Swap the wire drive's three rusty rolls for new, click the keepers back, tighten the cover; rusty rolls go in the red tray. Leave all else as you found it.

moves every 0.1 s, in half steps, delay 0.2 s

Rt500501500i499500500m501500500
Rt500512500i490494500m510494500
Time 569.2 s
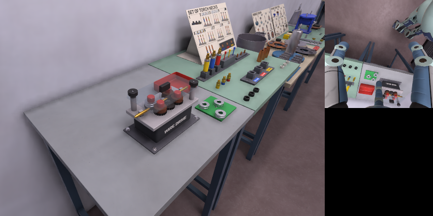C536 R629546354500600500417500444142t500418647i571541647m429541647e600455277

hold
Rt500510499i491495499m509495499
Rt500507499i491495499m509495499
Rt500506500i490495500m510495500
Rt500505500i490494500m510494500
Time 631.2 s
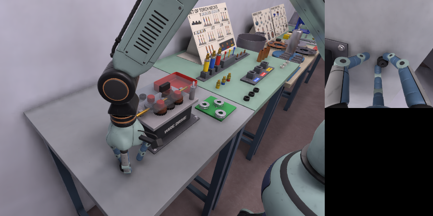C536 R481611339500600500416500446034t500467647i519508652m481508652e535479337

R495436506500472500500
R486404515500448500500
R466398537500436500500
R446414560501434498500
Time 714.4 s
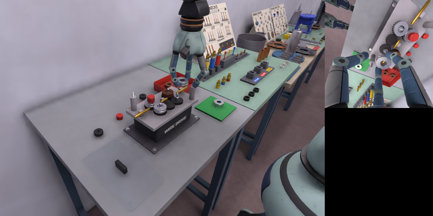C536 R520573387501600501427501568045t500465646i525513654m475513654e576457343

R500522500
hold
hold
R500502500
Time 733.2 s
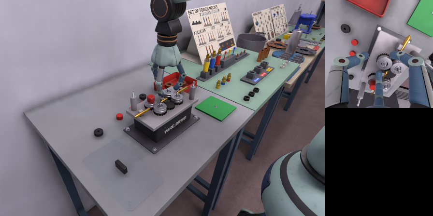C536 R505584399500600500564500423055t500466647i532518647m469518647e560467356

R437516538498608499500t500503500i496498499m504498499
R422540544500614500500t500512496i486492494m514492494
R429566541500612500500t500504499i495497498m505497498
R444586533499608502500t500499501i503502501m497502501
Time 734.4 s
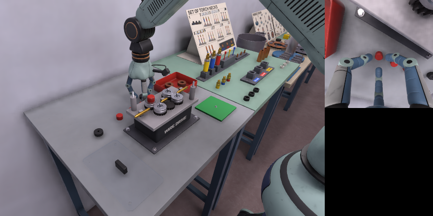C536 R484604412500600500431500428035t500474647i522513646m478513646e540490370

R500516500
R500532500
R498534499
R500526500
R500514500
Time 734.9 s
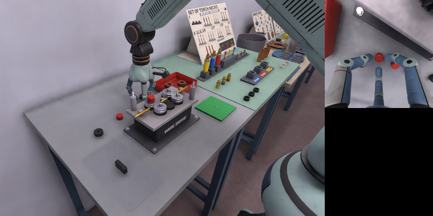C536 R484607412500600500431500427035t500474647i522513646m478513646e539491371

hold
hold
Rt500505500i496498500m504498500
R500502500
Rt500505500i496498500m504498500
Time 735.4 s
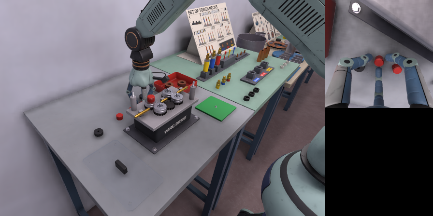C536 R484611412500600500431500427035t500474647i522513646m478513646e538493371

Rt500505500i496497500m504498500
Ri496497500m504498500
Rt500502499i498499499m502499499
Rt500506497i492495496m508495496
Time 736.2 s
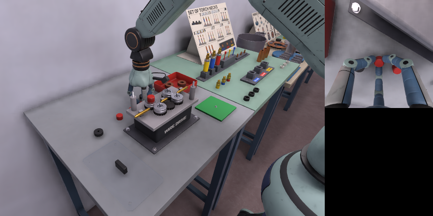C536 R484611412500600500431500427019t500483646i515509646m484509645e538493371

R500480500i485491492
R500460500500508500500
R503448499500548500500
R506444496500590500500
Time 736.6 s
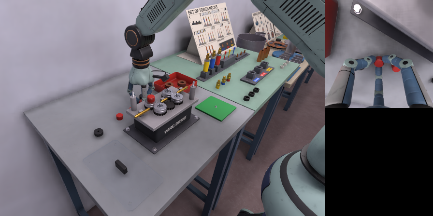C536 R484608412500600500431500428018t500483646i515508645m484509645e539492371

R511440492500610500500
R518436486498612499500
R527438482497612501500
R535444479498614499500
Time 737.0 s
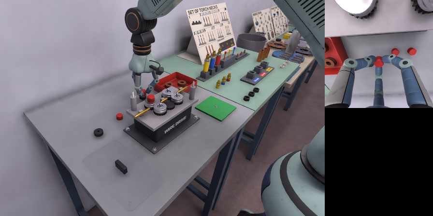C536 R486595411500600500401500487018t500483646i515508645m484509645e543485368

R539448475498616499500
R544454470498614499500
R547460468498612499500
R548468466498612499500
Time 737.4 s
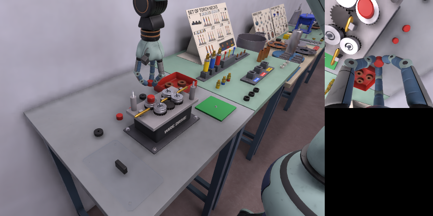C536 R494583406500600500426500568018t500483646i514508645m484509645e551475362

R547476468498614499500
R544486470498608499500
R533496478498566499500
R522504486501526498500
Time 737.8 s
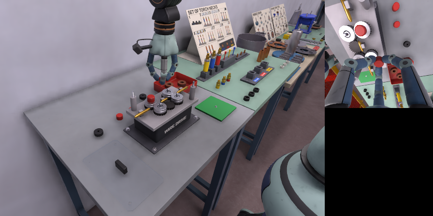C536 R504577398499600500502500600018t500483646i514508645m484509645e561466355

R510510494
R502512496
R500510500498498499500
hold
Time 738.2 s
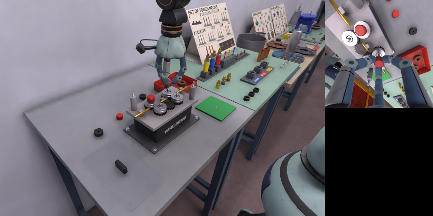C536 R508578395500600500523500597018t500483646i514508645m484509645e564463352

hold
hold
R500502500
R498506499
R498510499
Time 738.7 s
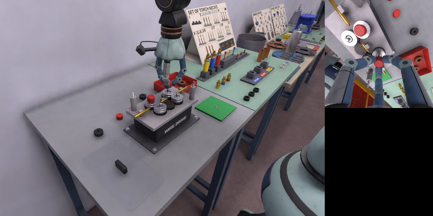C536 R508579395500600500522500598018t500483646i514508645m484509645e564464353

R498510499
R501508498
R501508498
R500508500
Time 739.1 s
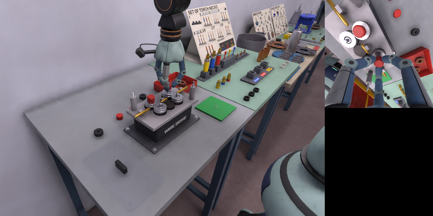C536 R508580395500600500522500598018t500483646i514508645m484509645e563464353

R499508502
R500506500
R500504500
hold
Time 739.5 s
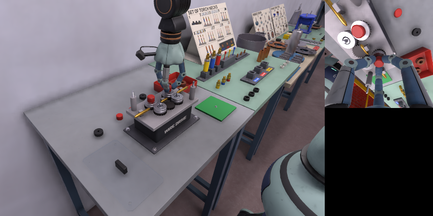C536 R508582395500600500522500598018t500483646i514508645m484509645e562465354

hold
hold
R500508500t500516492i482489489m518488489
R500518500t500517491m519487488
R500520500i481489488
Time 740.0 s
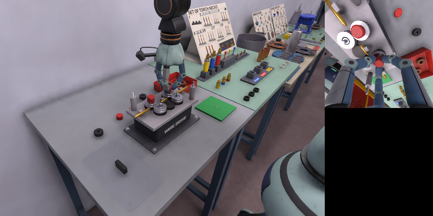C536 R508583395500600500522500598018t500483646i514508645m484509645e562465354

R500520500i482489489
R500520500
R500518500i481489488m520489488
R500510500
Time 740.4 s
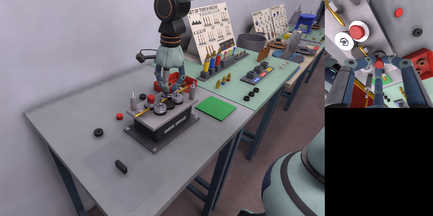C536 R508584395500600500522500598016t500485645i514508645m485508645e561466355

R502500501
R502496501
R500494500
R500494500
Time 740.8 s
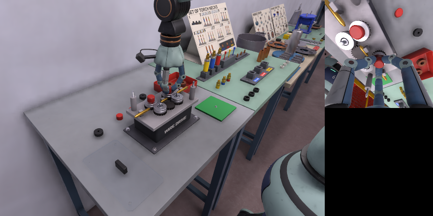C536 R508584395500600499522501598017t500484645i514508645m485509645e561466355

hold
hold
Rt500508497i490494495m511494495
Rt500499500i500499500m501500500
Rt500498500i502501500m498501500
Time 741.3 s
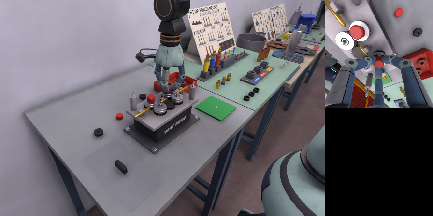C536 R508584395500600499522501598017t500484645i514509645m484509645e561466355

R500500500t500496499i503502499m497502499
R500500500t500494500i505503500m495502500
R500496500t500494501i506503501m495503501
R500480500m497502501
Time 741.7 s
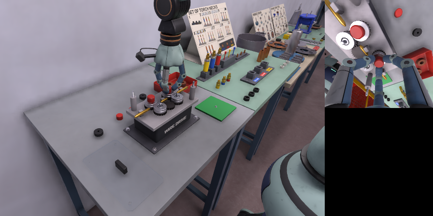C536 R508583395500600500522500598024t500480645i517510645m482511645e561465354

R496464498t500497501
R473460496
R443468494
R411488492500500500500
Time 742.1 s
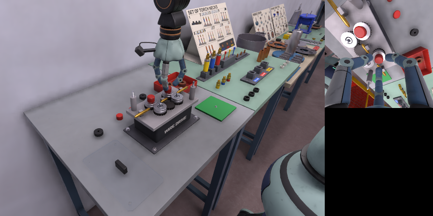C536 R507578395500600500522500598035t500475646i522513646m478513646e563464353

R389510490
R385534490
R392554489
R407576490
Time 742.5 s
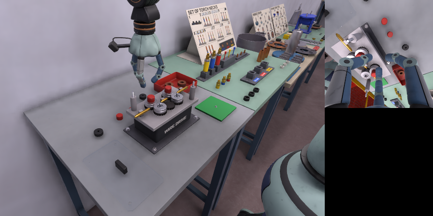C536 R486577394500600500522500598035t500474646i522513646m478513646e554470354

R425592494501498503500
R451596496
R474590498
R491554500
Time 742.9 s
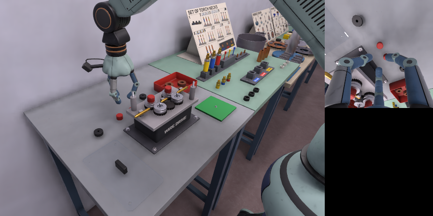C536 R468594392501600500521500598035t500474646i522513646m478513646e537485358

R500518500
hold
hold
hold
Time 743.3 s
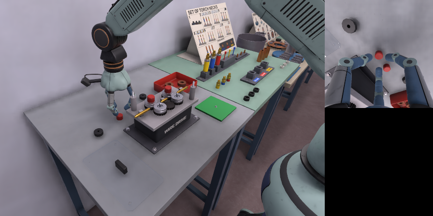C536 R465604392500600500521500598035t500474646i522513646m478513646e531493360

R498518499
R498536499
R498538499
R500528500
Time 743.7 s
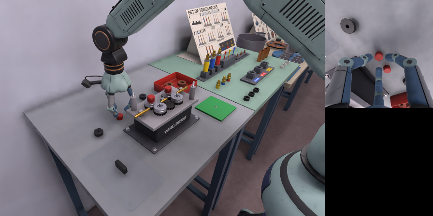C536 R465606392500600500521500598035t500474646i522513646m478513646e531493360

R500514500
R500504500
hold
hold
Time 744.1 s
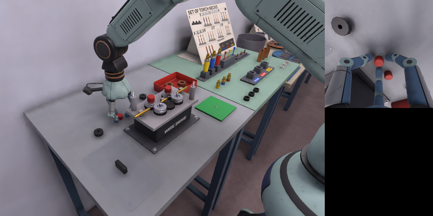C536 R465611392500600500521500598035t500474646i522513646m478513646e529497361

Rt500505500i496498500m504498500
hold
Rt500505500i496497500m504497500
Rt500505500i496497500m504497500
Rt500502500i498499500m502499500
Rt500504499i495497498m505497498
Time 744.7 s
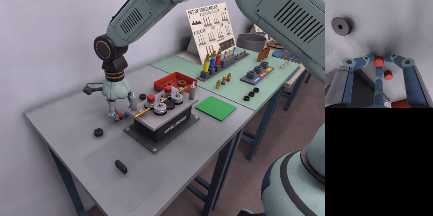C536 R465611392500600500521500598027t500479646i519511646m482511646e529497361

Rt500509496i489493494m511493494
Rt500514493i483490490m517490490
hold
hold
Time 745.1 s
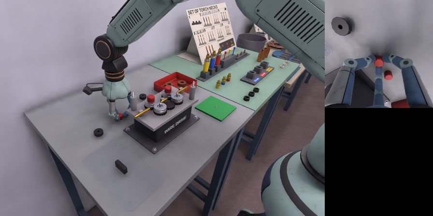C536 R465611392500600500521500598020t500482646i516509646m484509646e529497361

R500480500
R502456501500496500500
R507426499500476500500
R514404498500456500500
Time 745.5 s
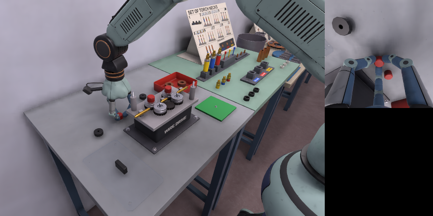C536 R465610392500600500521500598018t500484645i515508645m485508645e530496361

R530390499500446500500
R546390498499442497500
R569400496499444497500
R587416496501444498500
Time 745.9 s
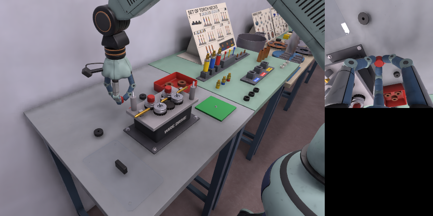C536 R469590392499600500493500600018t500484645i515508645m485508645e538484358

R602434497501442498500
R612456495499446497500
R621480495499448497500
R616508495499456497500
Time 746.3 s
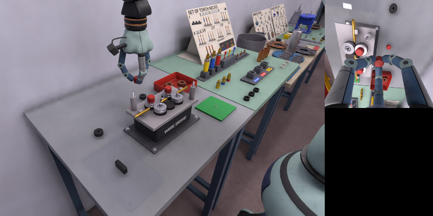C536 R486571390499600501452499587018t500484645i515508645m485508645e554468352

R596538496499474497500i484492492
R571556497
R538546499
R512524499
